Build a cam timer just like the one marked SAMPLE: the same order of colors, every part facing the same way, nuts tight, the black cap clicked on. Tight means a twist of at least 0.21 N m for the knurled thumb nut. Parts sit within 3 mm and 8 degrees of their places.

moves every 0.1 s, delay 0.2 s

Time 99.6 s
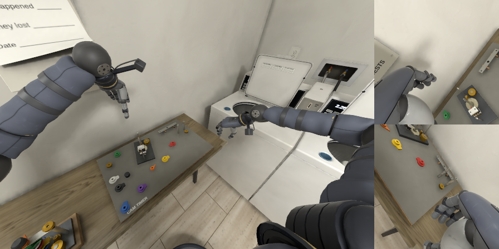C541 R551626378503599512411497545039t515519625i521574626m504574625r488574622l472576610e615556305 L438569361500600500534500406096t515512623i521394624m504394625r487393622l472396602e393557284

R498499500 B500500472
B500500482
R497500500 L498500499
R498500500
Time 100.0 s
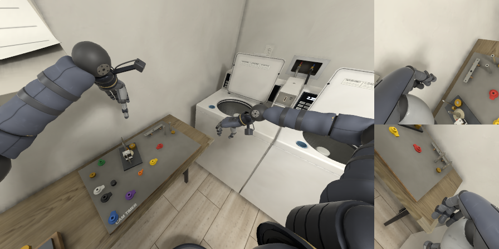C541 R551626378503599512411497546039t515519625i521574626m504574625r488574622l472576610e617556303 L437569361500600500534500406096t515512623i521394624m504394625r487393622l472396602e394557286

hold
hold
hold
hold
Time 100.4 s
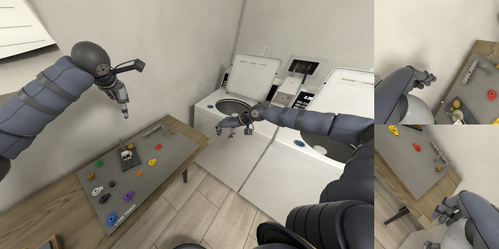C541 R551626378503599513411497545039t515519625i521574626m504574625r488574622l472576610e617556303 L437569361500600500534500406096t515512623i521394624m504394625r487393622l472396602e394557286

hold
Li498500500m500512501r500507501l500501500
Li496500500m500543488r500533498l502518507
Li495500500m501558464r502561474l505549500
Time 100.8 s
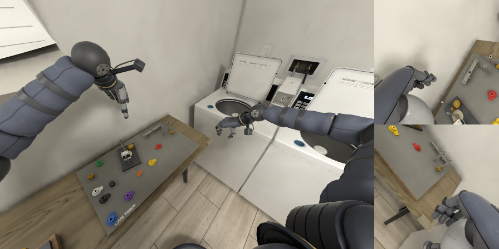C541 R550626378503599512411497545039t515519625i521574626m504574625r488574622l472576610e617556303 L437569361500600500534500406096t515512623i521394624m504394625r487393622l472396602e394557286

Lm502541455r502553453l507561474
Li498500500m502517468r504527453l505541452
Lm501504487l503513463
Lm500502493r500501492l500500483
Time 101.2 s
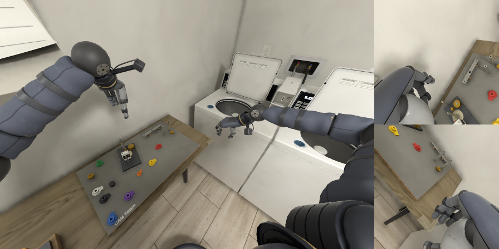C541 R550626378503599512411497546039t515519625i521574626m504574625r488574622l472576610e617556303 L437569361500600500534500406072t515512623i516396624m505454585r490458585l478458589e394557286

Lm500500495r500500498
L498507493500505499500t500493501i500507501m500500497r500499497l500499497
L494523479501517496500t500488502i500511502r500499497
L490536468501525494500t500487501i500513501
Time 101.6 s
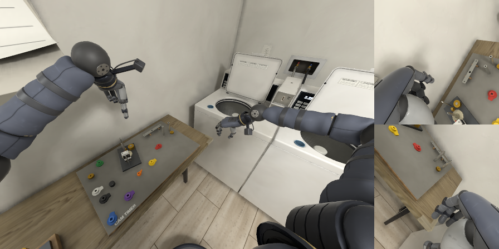C541 R550626378503599512411497546039t515519625i521574626m504574625r488574622l472576610e617556303 L437570360500600500533500406071t515512623i515395624m506456575r490460569l478462561e394557286

L489539464501528494500t500488500i500513500
L490539465500528494500t500490500i500511500
L491539466499528493500t500489500i500512500
L492539467498529493500t500497500i500503500
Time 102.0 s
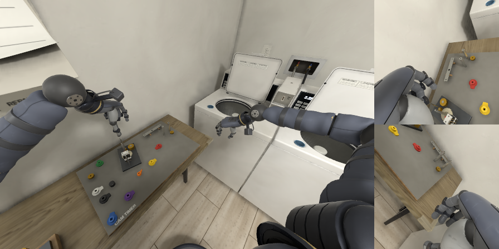C541 R551626378503599512411497545039t515519625i521574626m504574625r488574622l472576610e618556303 L434585347508600500497500400046t515495625i515413625m506456574r490460567l478461560e381570273

L492538467498528494500t500488499i500512499m500500498r500500498l501500498
L491538466497528494500t500498500i500503500m501500500r500500499l501500500
L491539466496528494500t500497500m500500501
L491539467496528494500m500500501r500500501
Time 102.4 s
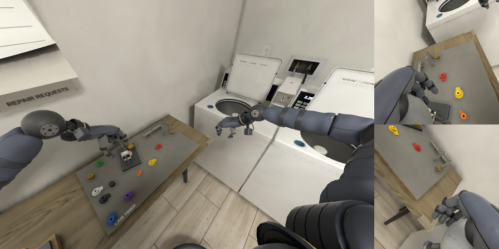C541 R550626378503599512411497545039t515519625i521574626m504574625r488574622l472576610e617556303 L430602332515599492455500411029t515484624i515425625m506456573r490460566l479461559e371582254

L492539468496528495500
L492539468495528496500t500499500
L492539467494528497500
L493539467494528497500
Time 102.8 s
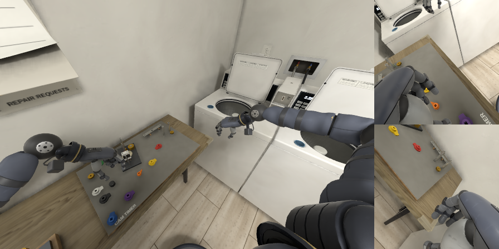C541 R551626378503599512411497545039t515519625i521574626m504574625r488574622l472576610e617556303 L426619317517596479422500438030t515484625i515423626m506457574r490460566l479461560e370589243

L493539468494528497500e505509501
L493537470495527498500
L495532473495523499500
L496527477495519500500
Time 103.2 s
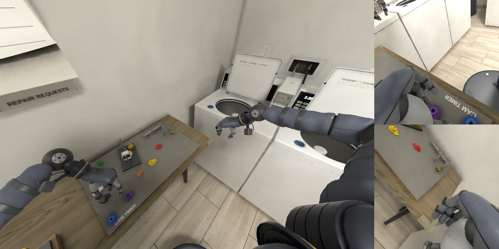C541 R551626378503599513411497546039t515519625i521574626m504574625r488574622l472576610e617556303 L423637302509593465403500476029t515484625i515423626m506457574r490460566l479461560e371594241

L496522481497516501500
L498516486498512500500
L499507493498506500500
hold
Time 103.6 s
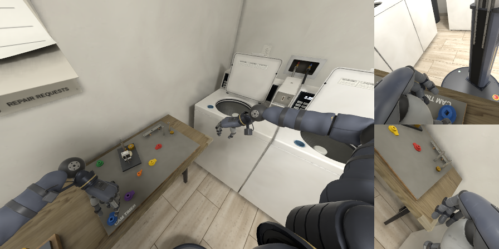C541 R551626378503599512411497546039t515519625i521574626m504574625r488574622l472576610e617556303 L420648292499591459400500504029t515484625i515423626m506457574r490460566l479461560e374598242

hold
hold
L500508500
L501516501501500501500
L501518500
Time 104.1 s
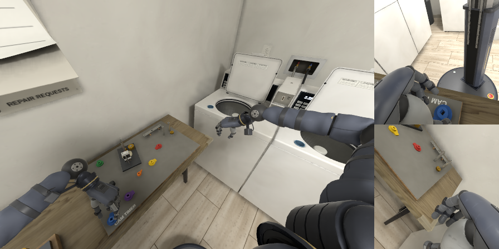C541 R550626378503599512411497545039t515519625i521574626m504574625r488574622l472576610e617556303 L420649291497590458400500507029t515484625i515423626m506457574r490460566l479461560e374598242

L500515500
L500510500
L500507500
hold
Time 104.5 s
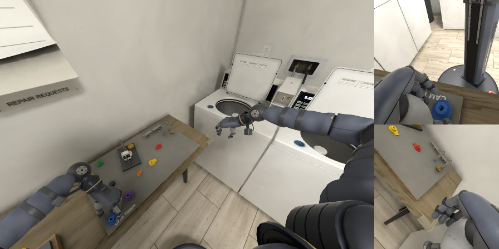C541 R550626378503599512411497545039t515519625i521574626m504574625r488574622l472576610e617556303 L420656291497591458400499507029t515484625i515423626m506457574r490460566l479461560e376601242

hold
hold
Lt500495500i500505500
hold
Lt500495500i500505500
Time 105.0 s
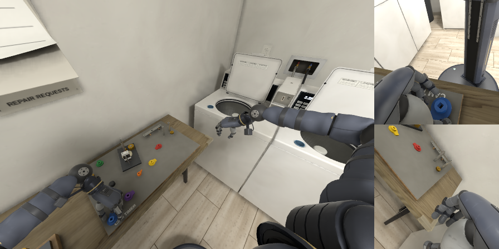C541 R550626378503599512411497545039t515519625i521574626m504574625r488574622l472576610e617556303 L420658291496591458400499507029t515484625i515423626m506457574r490460566l479461560e376602242

Lt500495500i500505500
Lt500495500i500505500
Lt500495500i500505500
Lt500495500i500505500
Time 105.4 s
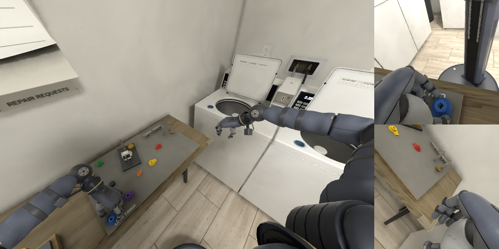C541 R551626378503599512411497545039t515519625i521574626m504574625r488574622l472576610e617556303 L420658291496591458400499507020t515478625i515429626m506457574r490460566l479461560e376602242

Lt500494500i500506500
Lt499494500i500506500
Lt499494500i500507500
Lt499497499i500503499
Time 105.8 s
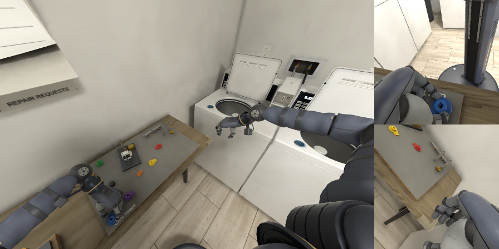C541 R550626378503599513411497545039t515519625i521574626m504574625r488574622l472576610e617556303 L420658291496591458400499507012t516472625i516435626m506457574r490460566l479461560e376602243

Lt500491497i501509497m500500499r500500499l500500499
Lt501484495i502515495m500500497r500500497l500500497
Lt501481494i503519493
Lm500500497r500500497l501500497
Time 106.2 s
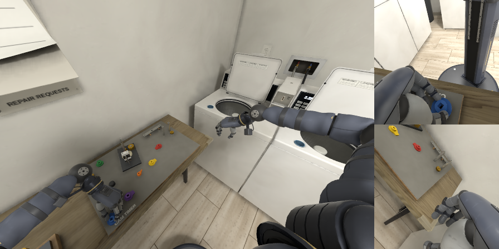C541 R550626378503599513411497545039t515519625i521574626m504574625r488574622l472576610e617556303 L420658291497591458400499507010t515471625i515436626m506456574r490460566l479461559e376601243

Lm500500497r500500497
L499497500m500500497r500500497l501500498
L499492500m500500497r500500497l500500498
L498486509500494500500t501486496i502514496m500500497r500500497l500500498
L495482525500484500500t500490497i501510497m500500497l500500498
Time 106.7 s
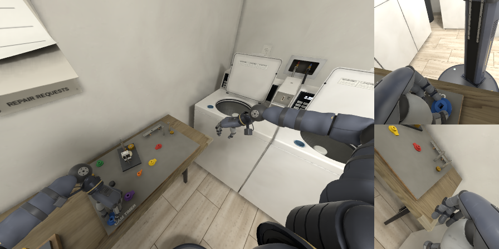C541 R550626378503599512411497545039t515519625i521574626m504574625r488574622l472576610e617556303 L420657291497591458400499507010t515471625i515437626m507456569r490460561l479460555e376601242

L492480538500476500500m500500497r500499498l500499498
L490480545500473500500m500500497e499492511
L490479547500471500500i502511497m500499498l500499499e499491512
L490478548500471500500t501488497i502513496r499499499l500499499e500492510
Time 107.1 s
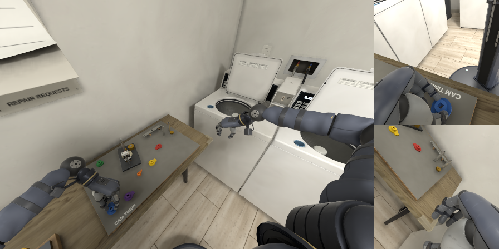C541 R550626378503599513411497545039t515519625i521574626m504574625r488574622l472576610e617556303 L419650301506591458401499485010t515471625i515436626m507456565r490460558l479460552e376599245

L491479547501471500500t501486496i502514495m500499499
L491479547501470500500t501484496i503516495r500499499
L490479547501470500500t501482495i503518494r500499499
L490479547500471500500t501481494i503519493
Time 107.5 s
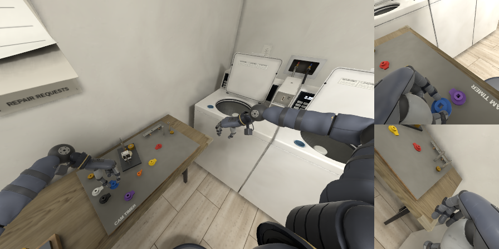C541 R551626378503599513411497545039t515519625i521574626m504574625r488574622l472576610e617556303 L415640322523591465417499444010t515471625i515436626m507455563r490459557l478459551e376596250

L491479546500471501500r500499499
L492479547501470501500
L491479547501470501500e502487514
L492479546501470501500
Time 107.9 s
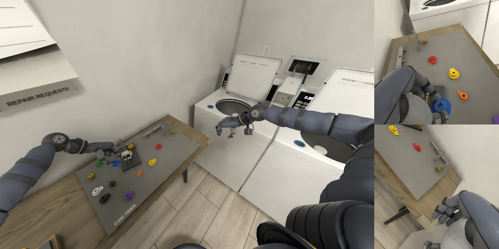C541 R551626378503599513411497545039t515519625i521574626m504574625r488574622l472576610e617556303 L411631344537590478450499413010t515471625i515436626m507455563r490458556l478459551e377593256

L493488540501474501500
L495503530501481500500
L497510518500488500500
L499507507
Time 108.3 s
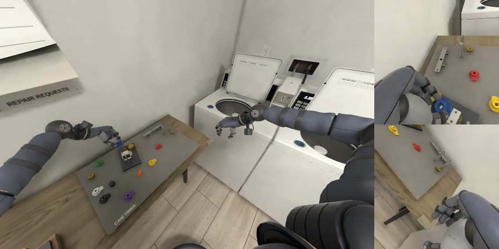C541 R551626378503599513411497546039t515519625i521574626m504574625r488574622l472576610e617556303 L408623364542591496491499400010t515471625i515436626m507455563r490457556l478459551e379588263

L500502500501499501500t501484495i503517494
Lt501489497i502512497
Lt500491497i501510497
L499501500501500501500
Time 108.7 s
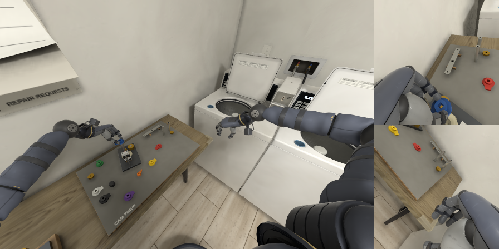C541 R551626378503599512411497546039t515519625i521574626m504574625r488574622l472576610e617556303 L407625369542591500502499400010t516471625i515436626m507455563r490457556l478459551e381588265

L499503500502500501500t500491498
L499505500502501500500m500500501r500500501
L499506499
L500507499
